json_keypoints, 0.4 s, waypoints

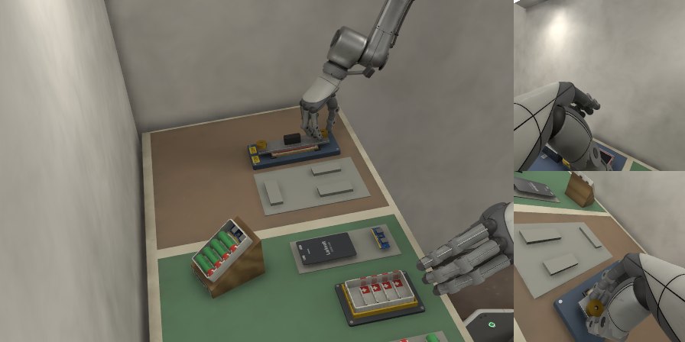R 189 -602 49, -1 1 -100, 99 -11 -1, 23, tips 15 26 134, 26 65 136, 7 66 136, -11 43 71. L 611 68 340, 53 -61 -59, -85 -35 -40, 104, tips 9 10 133, 25 -112 135, 7 -113 135, -11 -113 131. Base. Camera 1149 425 944, -48 -66 -58, -76 64 -10
{"right": {"points": [189.3, -602.9, 169.2, 167.3, -599.8, 49.4, 210.0, -604.6, 49.1], "thumb": [14.6, 26.3, 134.0], "index": [26.3, 64.9, 136.2], "middle": [6.7, 66.1, 135.8], "ring": [-10.6, 43.3, 71.0]}, "left": {"points": [547.1, 140.9, 410.7, 558.6, 46.3, 315.1, 663.2, 89.3, 365.1], "thumb": [8.8, 9.9, 133.1], "index": [24.9, -112.5, 134.8], "middle": [6.5, -112.5, 135.3], "ring": [-11.3, -113.2, 131.3]}, "base": [0.0, 0.0, 0.000]}

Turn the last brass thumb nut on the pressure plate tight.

{"right": {"points": [187.6, -603.2, 168.9, 178.1, -595.8, 48.9, 197.7, -609.4, 48.9], "thumb": [18.0, 57.6, 123.7], "index": [22.9, 50.0, 129.5], "middle": [6.0, 48.8, 127.7], "ring": [-10.6, 43.3, 68.0]}, "left": {"points": [546.6, 141.1, 411.1, 558.0, 46.5, 315.4, 662.7, 89.4, 365.5]}, "base": [-0.1, 0.1, 0.000]}
